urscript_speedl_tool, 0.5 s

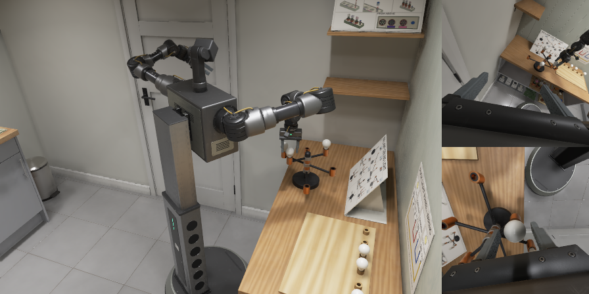R 312 947 1577, 0 100 0, -98 0 18, 63. L -107 667 2106, 81 56 -19, -14 -13 -98, 110. Base. Camera 1186, -3 50 87, 100 5 0

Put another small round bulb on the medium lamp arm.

speedl(in_tool([0.088, -0.105, -0.088, 0.21, -0.05, -0.16]), a=5) # right
rq_move(108) # right
speedl(in_tool([0.000, 0.000, 0.000, 0.00, 0.00, 0.00]), a=5) # left
rq_move(0) # left
set_base([0.000, 0.000, 0.000])
